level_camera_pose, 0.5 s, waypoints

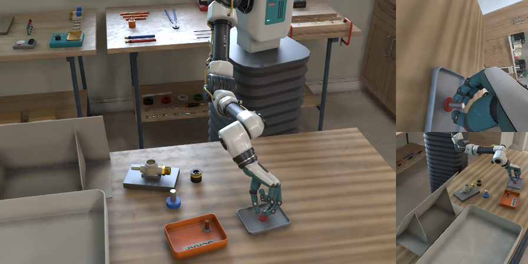R 181 911 1013, -11 87 -49, 98 0 -22, 14, tips 15 32 125, 24 60 126, 6 61 126, -10 40 66, -21 39 60. Base. Camera 945, 0 54 84, 100 0 0
R545728503489587451598500478014t500500500i500500500m500500500r500500500l500500500 B500500500

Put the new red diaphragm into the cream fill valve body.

R545728503489587451598500478000t500508498i500492499m500493499
